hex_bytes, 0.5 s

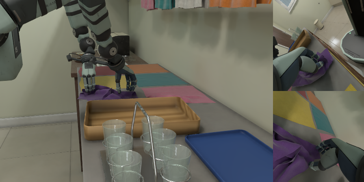R -51 304 1014, 0 100 0, 63 0 78, 45, tips 11 10 104, 19 68 106, 3 68 106, -10 68 102. L -208 316 1050, 1 100 -1, -20 1 98, 0, tips 15 -39 101, 16 -51 105, 3 -37 105, -9 -35 100. Base. Camera 342, 0 29 96, 100 0 0

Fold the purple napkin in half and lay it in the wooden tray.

7F67E88C280080183073281880A80180080080080080080080080080080480B810800800800FEE800800800800800800800800800800800800800800800
